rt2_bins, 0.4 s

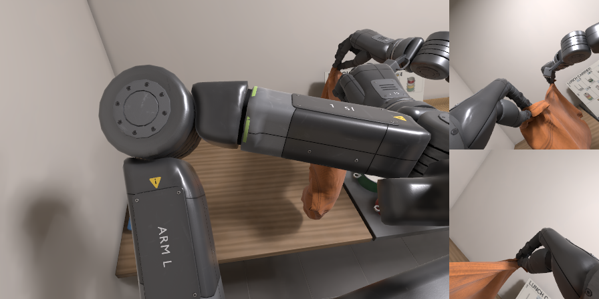R 570 -281 437, 60 15 -79, 77 18 62, 0, tips 14 39 125, 24 47 124, 6 52 126, -10 43 56, -22 42 51. L 337 -132 493, 64 -16 -75, -73 18 -66, 0, tips 14 -36 125, 25 -48 125, 7 -49 126, -10 -43 56, -22 -41 51. Base. Camera 26 193 764, 70 -18 -69, -29 -96 -4

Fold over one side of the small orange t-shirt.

0 119 125 137 128 128 128 255 128 128 128 128 128 128 128 128 128 128 128 128 128 128 128 154 153 126 129 129 155 255 128 128 128 128 128 128 128 128 128 128 128 128 128 128 128 128 128 128
